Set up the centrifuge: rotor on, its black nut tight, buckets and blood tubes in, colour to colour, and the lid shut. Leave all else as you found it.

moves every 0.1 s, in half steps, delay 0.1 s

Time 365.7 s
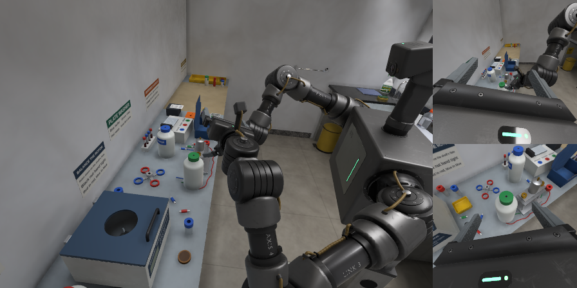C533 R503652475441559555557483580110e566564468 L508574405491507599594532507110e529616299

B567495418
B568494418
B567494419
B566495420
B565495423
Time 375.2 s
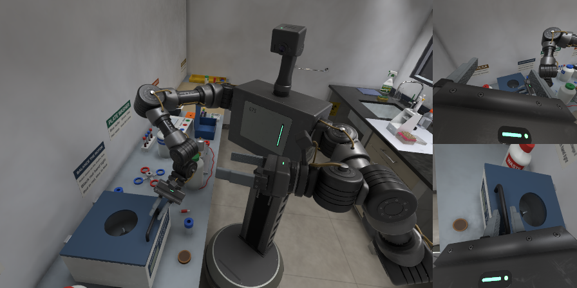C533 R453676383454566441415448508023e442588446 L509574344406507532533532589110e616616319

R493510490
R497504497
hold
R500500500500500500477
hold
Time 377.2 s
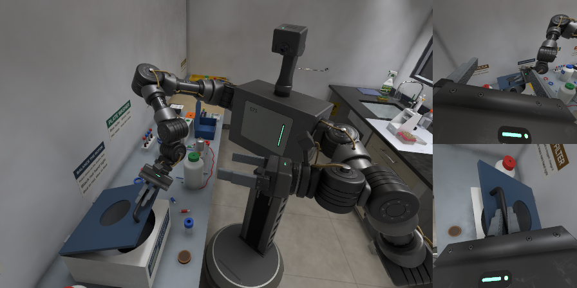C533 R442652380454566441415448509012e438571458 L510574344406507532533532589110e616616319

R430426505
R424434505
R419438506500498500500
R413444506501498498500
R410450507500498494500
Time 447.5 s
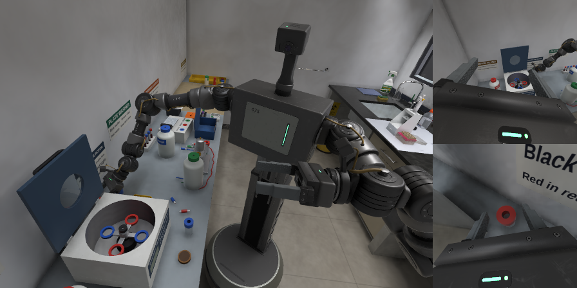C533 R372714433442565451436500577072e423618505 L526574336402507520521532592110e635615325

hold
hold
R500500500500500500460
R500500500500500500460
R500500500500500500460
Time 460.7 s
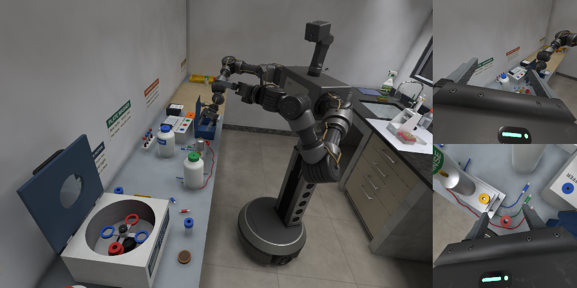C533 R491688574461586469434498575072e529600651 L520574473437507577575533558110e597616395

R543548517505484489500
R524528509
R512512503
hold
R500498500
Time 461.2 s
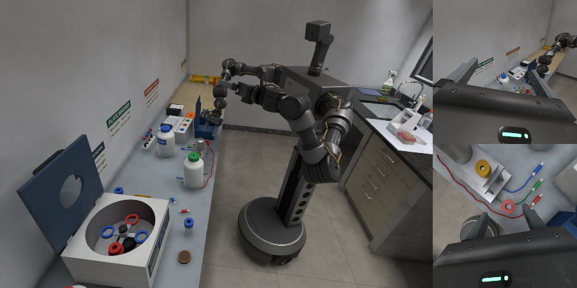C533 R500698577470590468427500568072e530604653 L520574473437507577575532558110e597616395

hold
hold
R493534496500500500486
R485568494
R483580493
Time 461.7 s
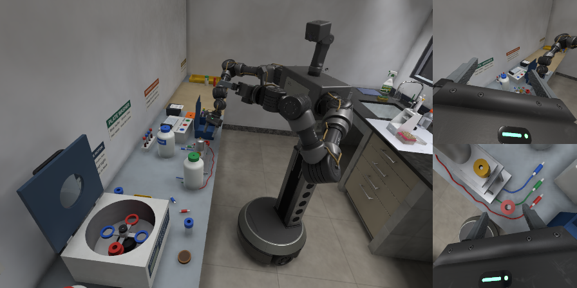C533 R499702577470590468426500568072e530605653 L520574473437507577575533558110e597616395

R485570494
R490554493
R495540494
R499522498
hold
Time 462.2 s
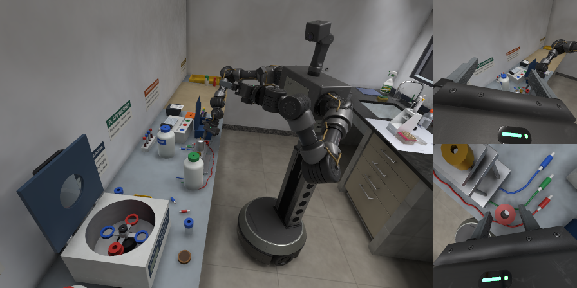C533 R496716575470590468427500568058e529616647 L520574473437507577575532558110e597616395

hold
R500498500500500500460
R500498500500500500460e495490496
R500500500500500500460e495494494
R500500500500500500460
R500500500500500500460
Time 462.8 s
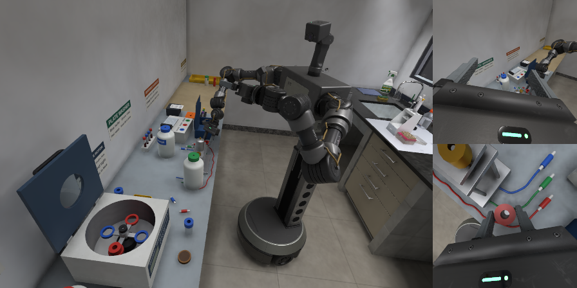C533 R496717575470590468427500568041e528616646 L520574473437507577575532558110e597616395

R500500500500500500490
R500500500500500500490
R500500500500500500490
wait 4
R500480500
R499458502
R499428510500506500500
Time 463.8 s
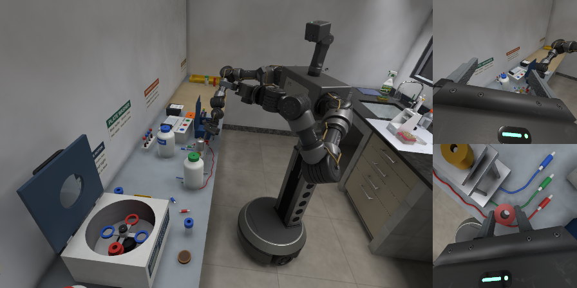C533 R496713575470590468427500568041e528613647 L520574473437507577575532558110e597616395

R500410521500516500500
R501402534500524500500
R500404544500530500500
R501406548502534501500e514438531
R499406548502536501500e517434521
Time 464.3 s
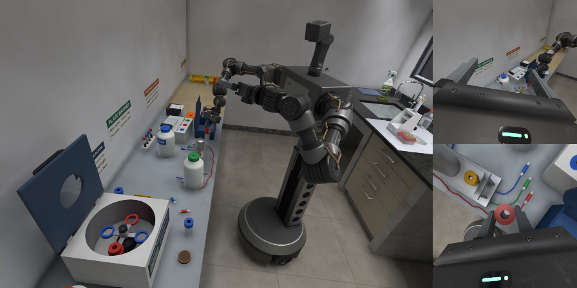C533 R496690584464590475442500582041e532600656 L520574473437507577575532558110e597616395

R501406548501536498500
R501406548501534498500
R500418544500530500500
R501438534502524501500
R500464521502514501500
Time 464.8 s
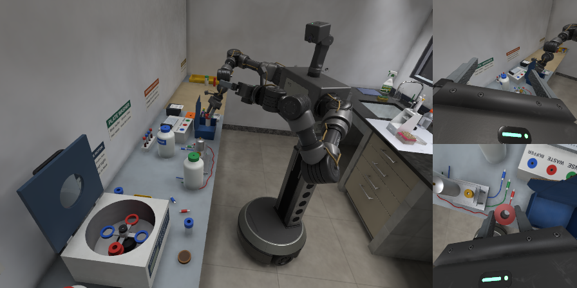C533 R496671594459590484464500593041e536588661 L520574472437507577575532558110e597616395

hold
hold
hold
hold
B503500503
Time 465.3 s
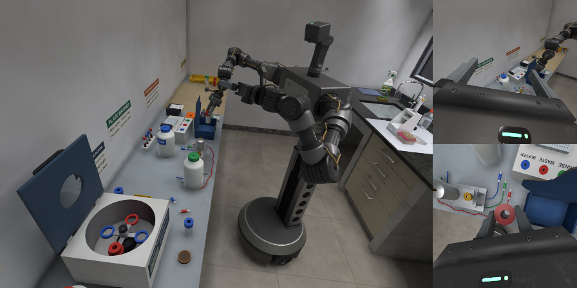C533 R496668595459590486468499595041e537586661 L520574473437507577575532558110e597616395

B511500512
B523500524
R493502494 L492504491 B536501536
B546502547
R490504491 B554503556
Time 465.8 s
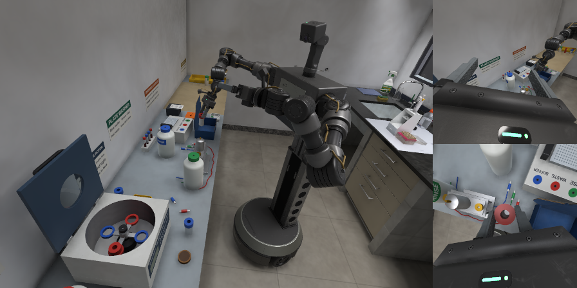C533 R482668579460590482459500591041e521586651 L516573459430507571569533565110e598616390

B560503561
L504500495 B563503564
B564504566
R502498499 B562504566
B559503561
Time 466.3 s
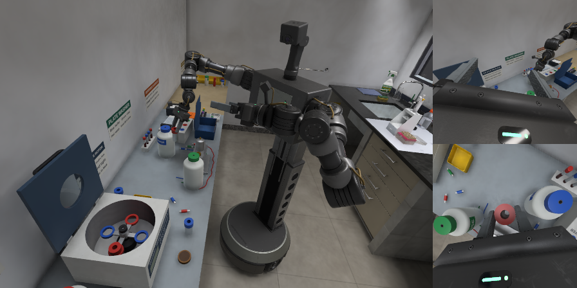C533 R446668526465590474438500579041e468586607 L509574418415507552552532579110e606616372

B552503553
B544502546
L506496508 B532502534
R507494510 B521501522
B509501510
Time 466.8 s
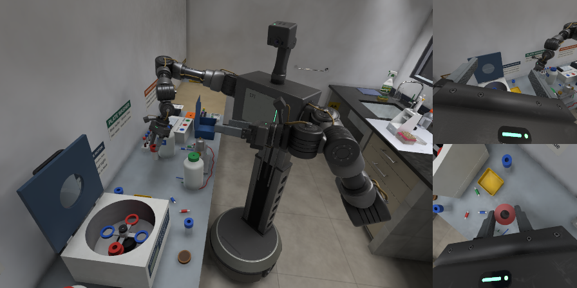C533 R429669482471590468426499567041e435586562 L510575386407507537537532587110e615616358

L503496511 B502501510
L501496511 B499501524
L504498501 B499501543
R502498492 B500501557
R503498488 B500501565
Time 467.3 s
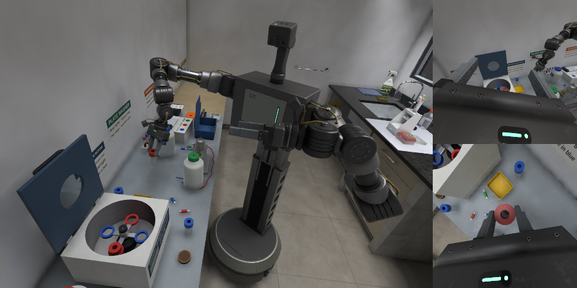C533 R433668465475590464418500558041e428586542 L524574380404507526526533591110e632616362

B500501565
L503498503 B500501563
B500501555
B499501541
L496500501 B499501524
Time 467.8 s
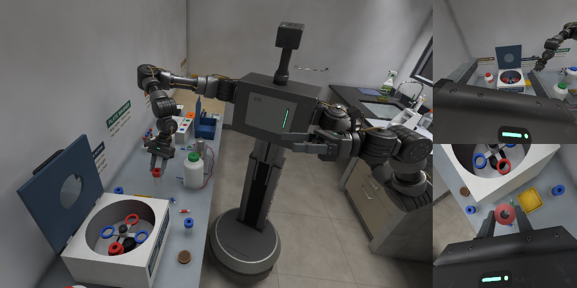C533 R445668435482590460408499540041e424586512 L552574370400507506507533594110e659616373

R497500503
L493500502
hold
hold
hold
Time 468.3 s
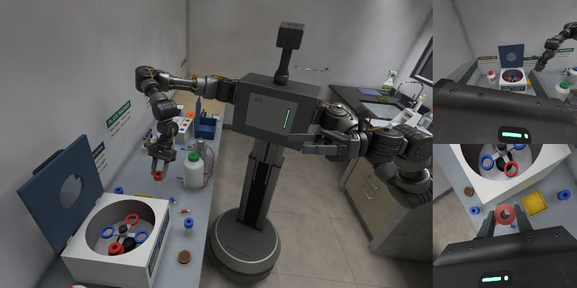C533 R447668432483590460407499537041e424586506 L555574369400507503505532594110e664616377

hold
hold
hold
hold
hold
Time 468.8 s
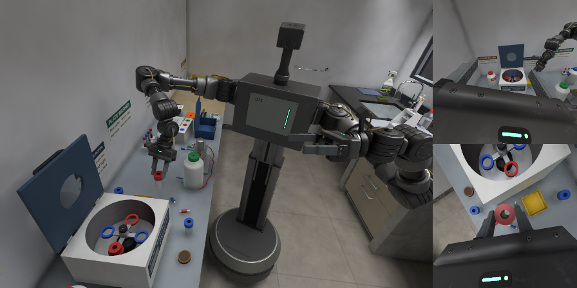C533 R447668432483590460407499538041e424586506 L555574369400507503505532594110e664616377

hold
R479472471 B500500500
R457452440
R437454415
R431476409
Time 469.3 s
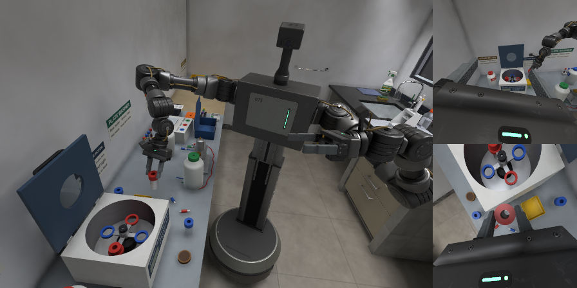C533 R440661422483590460407500537041e425583502 L556574369400507503505533594110e664616377

R427502406e514502444
R430524411e516512438
R440556426e514528444
R456580443
R474588467
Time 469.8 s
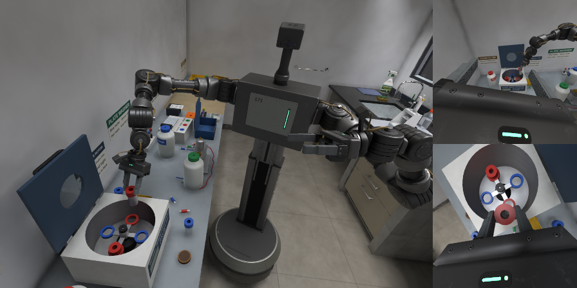C533 R425668403484590460407500537041e429585490 L555574369400507503505532594110e664616377

R487576486
R496546499498500499500
R499518502
hold
hold
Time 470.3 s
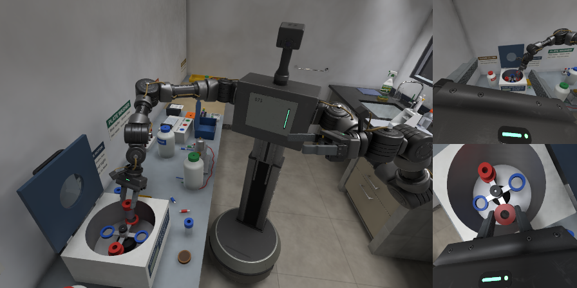C533 R422681400484590459407500537041e430594485 L555574369400507503505532594110e664616377

hold
R504512499
R506526500
R506540502
R502546501
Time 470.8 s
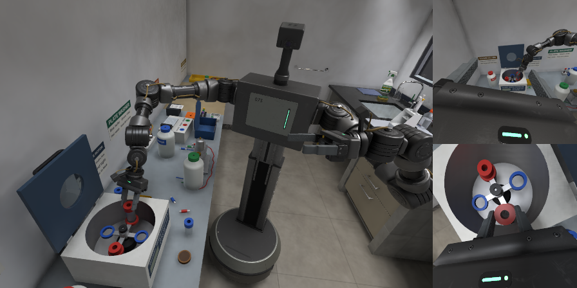C533 R423685400484590460407500538041e430597484 L555574369400507503505532594110e664616377

R499556502
R500564500
R499562502
R500550500
R501528502
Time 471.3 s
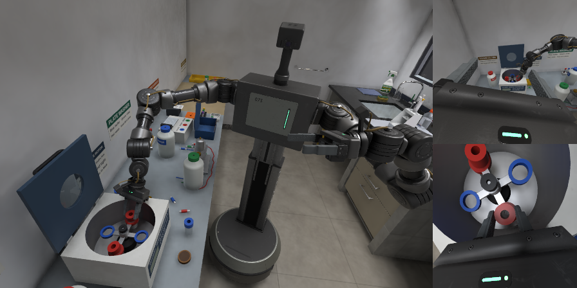C533 R423699400484590460407500538041e431605482 L555574369400507503505532594110e664616377

R502510501
hold
hold
hold
hold
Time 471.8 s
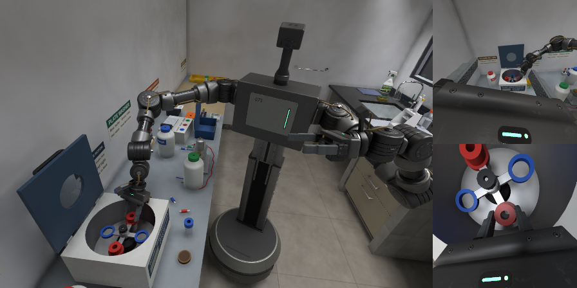C533 R423701400484590460407500538041e431607482 L555574369400507503505532594110e664616377

R500502500500500500515
hold
hold
hold
hold
hold
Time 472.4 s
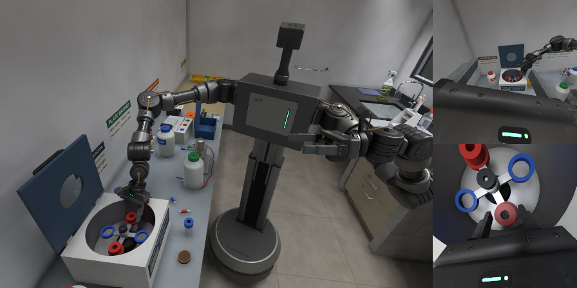C533 R423701400484590460407500538056e432607481 L555574369400507503505532594110e664616377

R500470500
R499438502e493456508
R493410508498504501500
R487406523495508503500
R473416549491516508500
R460432567488522511500
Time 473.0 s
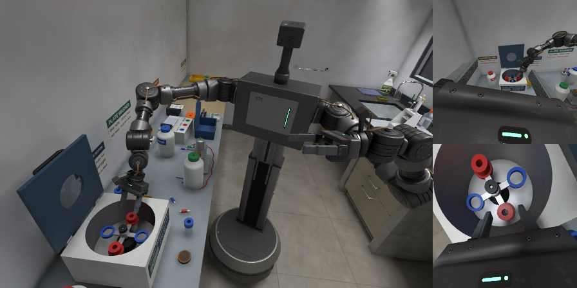C533 R421684403481589458409499541056e428596490 L556574369400507503505532594110e664616377

R451458584486528513500
R447476591484530512500
R445494595483532514500
R446502593483530514516
R448512593483530514500
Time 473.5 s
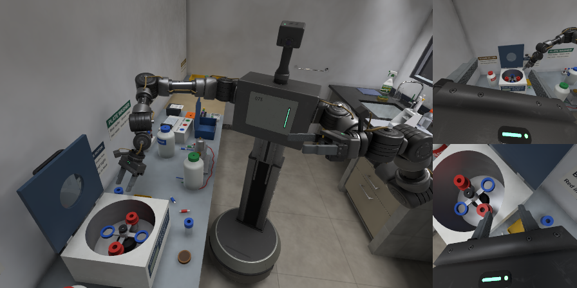C533 R410676422462581455420497560056e423595510 L555574369400507503505532594110e664616377

R447520595483530514500
R449532591484530512500
R452546588486528513500
R457564575488524511500
R466576559491518510500
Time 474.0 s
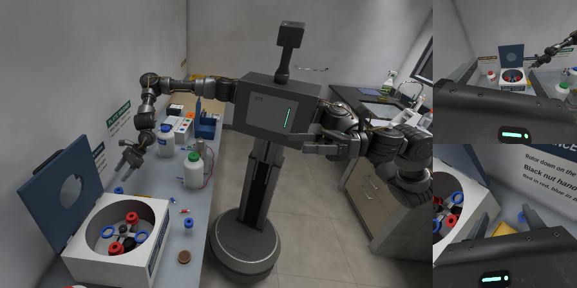C533 R396684447441568457440499580072e423604533 L555574369400507503505532594110e664616377

R479574536492512506500
R490566520
R498540506
R502514501500500500500
hold
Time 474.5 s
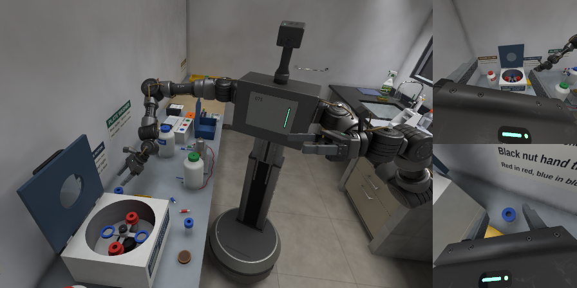C533 R392699454435564459447500585072e423609532 L555574369400507503505532594110e664616377

hold
hold
R489532495
R479562492
R476574489
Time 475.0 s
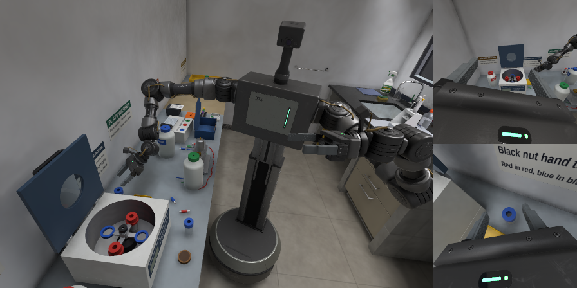C533 R391702453435564459447500585072e423612528 L556574369400507503505532594110e664616377

R478564489
R483552493
R489538495
R495518496
hold
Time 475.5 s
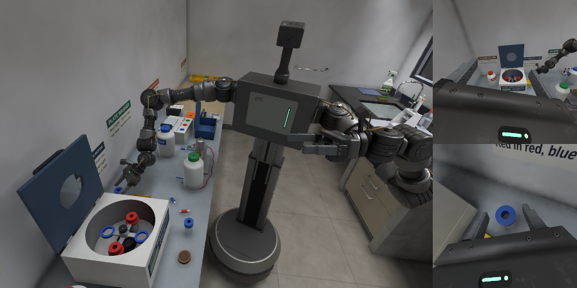C533 R386716451435564459447500585072e425619521 L555574369400507503505532594110e664616377

R500500500
R500500500500500500460
R500500500500500500460
R500500500500500500460
R502498501500500500460
R502498501500500500460
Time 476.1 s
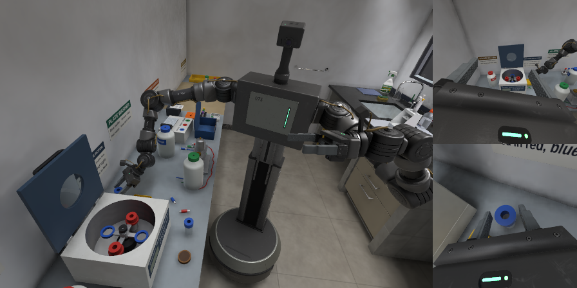C533 R386716451435564459447500585051e425619521 L555574369400507503505532594110e664616377

R500498500500500500490
R500500500500500500490
R500500500500500500490
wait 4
R500480500
R500456500
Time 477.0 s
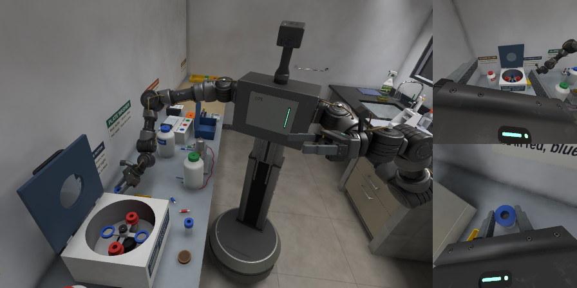C533 R387716451435565459447500584042e425619521 L555574369400507503505532594110e664616377

R503418497e491452531
R506392495
R512376489500502500500
R518378482
R527384470500504500500
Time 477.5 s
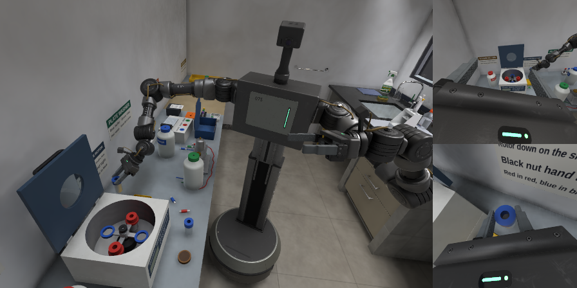C533 R388693450435565460447500585042e423609529 L555574369400507503505532594110e664616377

R535392460500504500500
R547402445499506502500
R556414435499508502500e495464401
R555426418500508500500e502460371
R549438404502510501500
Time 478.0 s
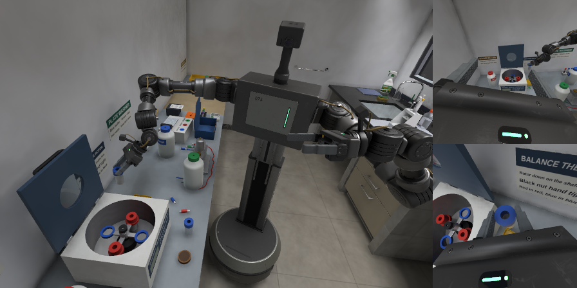C533 R400667436434564462451501587042e422598515 L555574369400507503505532594110e664616377

R535456394502510501500
R523468384499510502500e536468354
R507480381500508500500e541474372
R497490380500506500500e545488388
R490508383500506500500e549508396
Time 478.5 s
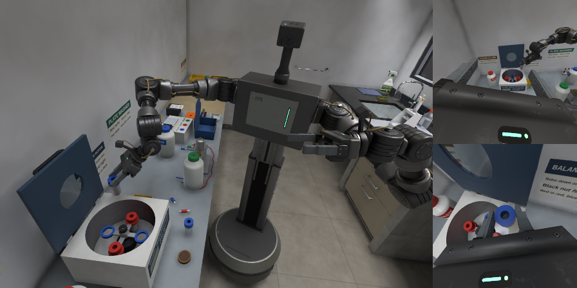C533 R405660410431565468457500590042e429592487 L555574369400507503505532594110e664616377

R489526386498506501500e553530405
R489556403499504502500
R491580422500502500500
R495586453
R498576479498500499500
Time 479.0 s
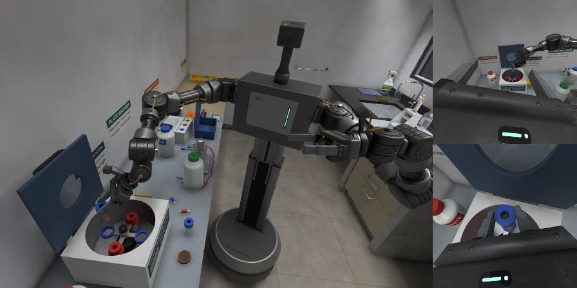C533 R402674385430565471461499592042e443603462 L555574369400507503505532595110e664616377

R499546498
R499518502
hold
hold
hold
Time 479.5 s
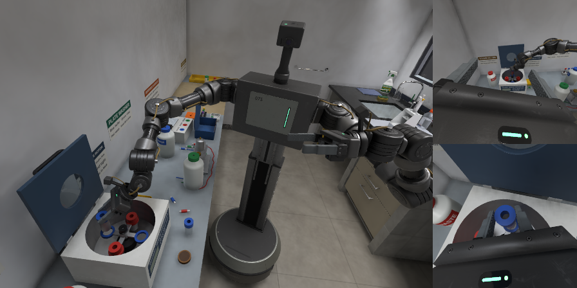C533 R402680385430565470461500592042e445607461 L555574369400507503505532594110e664616377

R499514502
R499528504
R501540504
R501546502
R502556501
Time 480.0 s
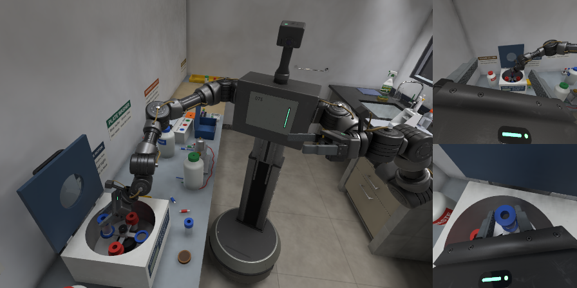C533 R402686385430565470461500592042e445610461 L555574369400507503505532594110e664616377

R500564500
R500560500
R500548500
R501528502
hold
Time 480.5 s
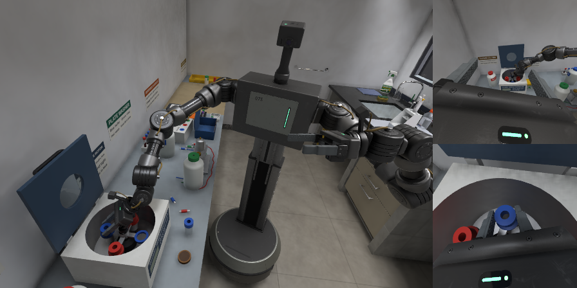C533 R402700385430565470461500592042e449619459 L555574369400507503505532594110e664616377

R501502502
hold
hold
R500502500500500500514
hold
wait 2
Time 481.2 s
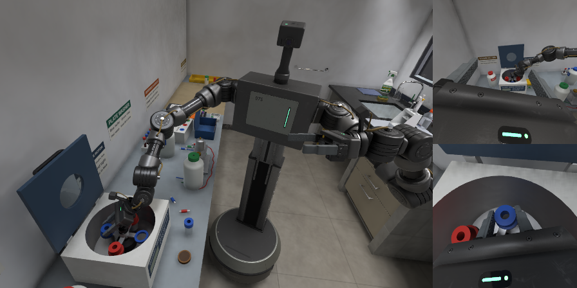C533 R402700385430564470461501592046e449620459 L555574369400507503505532594110e664616377

hold
hold
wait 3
R500472500
R504442501502498501500
R525426507502490499500e467438520
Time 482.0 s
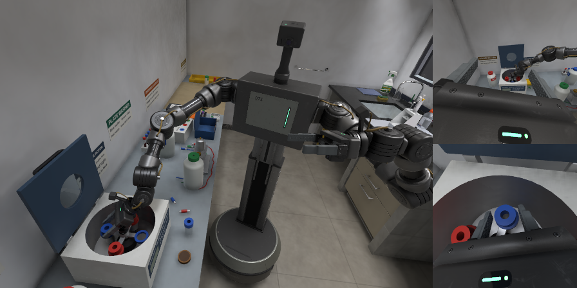C533 R402699385430564470461500592056e449619459 L555574369400507503505532594110e664616377

R549432516505480497500
R570450524505470497500
R581468528507464496500
R587480529508462494500
R588480528508462494500
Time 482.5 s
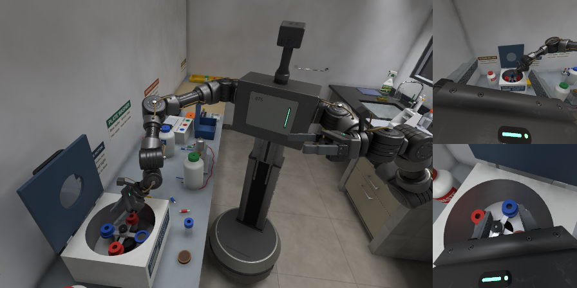C533 R415685389437567460444498583056e439605468 L556574369400507503505532594110e664616377

R588480528507462496500
R591482531507462496500
R591480531508462494500
R589482530508462494516
R589480530508462494500e489476524
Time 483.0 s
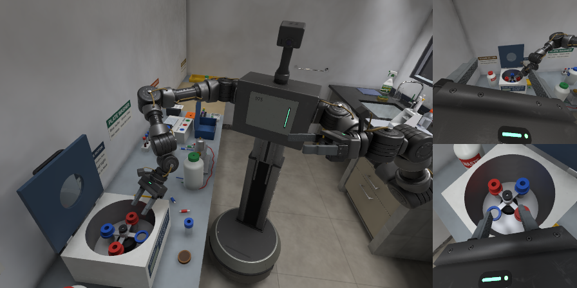C533 R439679397457572446419496558056e432598479 L555574369400507503505532594110e664616377

R591482531508460494500e488476519
R591482533507460496500
R591488533507462496500
R591494531508462494500
R591506533508462494500
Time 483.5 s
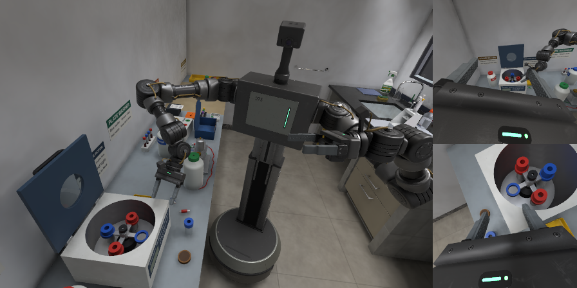C533 R461675405479577440404496529072e431594483 L555574369400507503505532594110e664616377

R588528534506462493500
R581552530506466495500
R566578525506472495500e502558499
R547592518505480497500
R524588511502488499500
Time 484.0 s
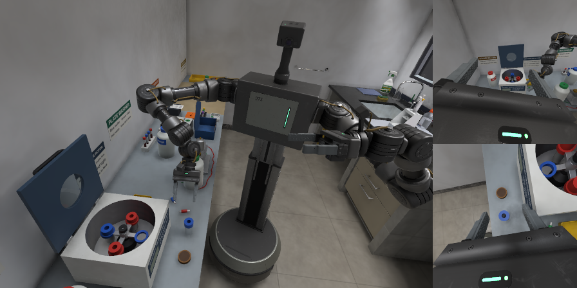C533 R480684411498581441400499502072e431602483 L555574369400507503505532594110e664616377

R513574506
R503542503
R501516502
hold
hold
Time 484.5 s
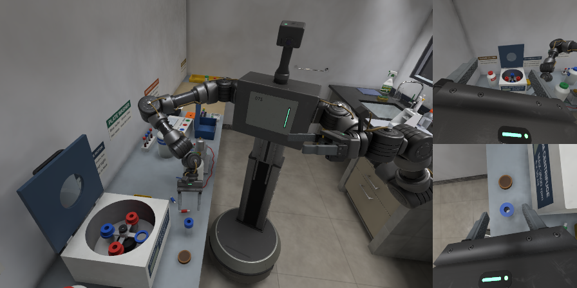C533 R483699413502581442400499496072e432613484 L555574369400507503505532594110e664616377

hold
R499532489
R499562481499498498500
R500576479e518550489
R499566481
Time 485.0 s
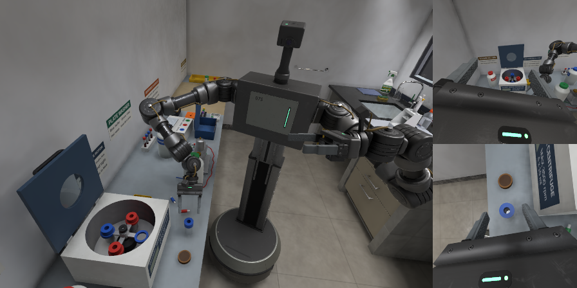C533 R483707411503581442400500496072e433620483 L555574369400507503505532594110e664616377

R500552485
R503538490
R501520496
hold
R500500500
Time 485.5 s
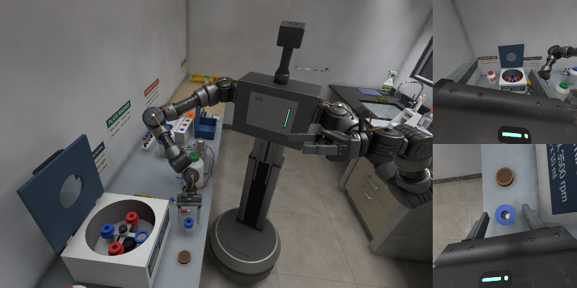C533 R483717408503581441400501496072e436626481 L555574369400507503505532594110e664616377

R500498500500500500460
R500498500500500500460
R500500500500500500460
R500500500500500500460
R500500500500500500460
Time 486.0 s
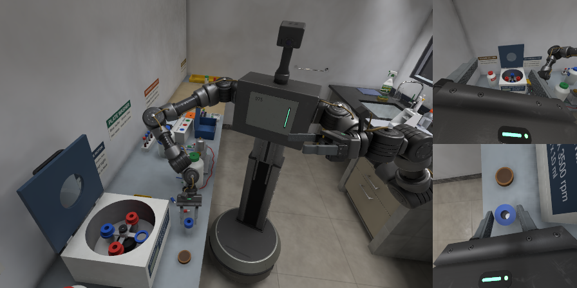C533 R483717408503581441400501496044e436626481 L555574369400507503505532594110e664616377

R500500500500500500490
R500500500500500500490
R500500500500500500490
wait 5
R500480500
R500456500
R501420498
R500396500
